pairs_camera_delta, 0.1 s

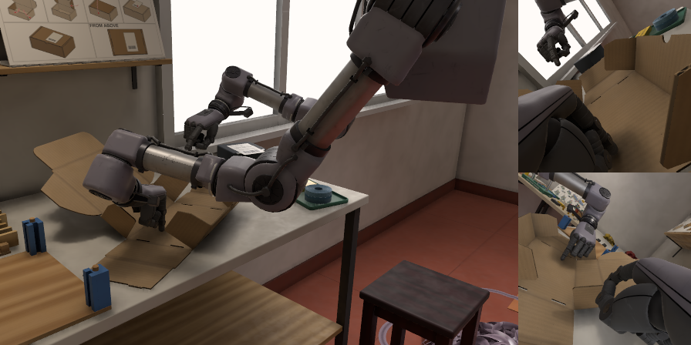R -166 -48 1332, -22 98 2, -54 -10 -84, 0, tips 33 78 94, 26 110 121, 5 40 64, -11 37 58, -27 37 54. L -225 122 1087, 6 84 54, -28 53 -80, 0, tips 21 -44 80, 21 -49 125, 5 -43 75, -11 -40 66, -27 -37 60. Base. Camera 472, 3 -95 -31

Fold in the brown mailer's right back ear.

R: position x=+0 y=+0 z=+0 thumb thumb_x=+0 thumb_y=+0 thumb_z=+0 index index_x=+0 index_y=+0 index_z=-1 middle middle_x=+0 middle_y=+0 middle_z=+0 ring ring_x=+0 ring_y=+0 ring_z=+1 little little_x=+0 little_y=+0 little_z=+0 | L: position x=-13 y=-7 z=+10 rotation rx=+0.2 ry=-5.3 rz=-1.7 thumb thumb_x=+0 thumb_y=-1 thumb_z=+0 index index_x=+0 index_y=-2 index_z=+0 middle middle_x=+0 middle_y=+0 middle_z=+0 ring ring_x=+0 ring_y=+0 ring_z=+0 little little_x=+0 little_y=+0 little_z=+0 | base forward=+0 left=+0 turn_left=+0.0
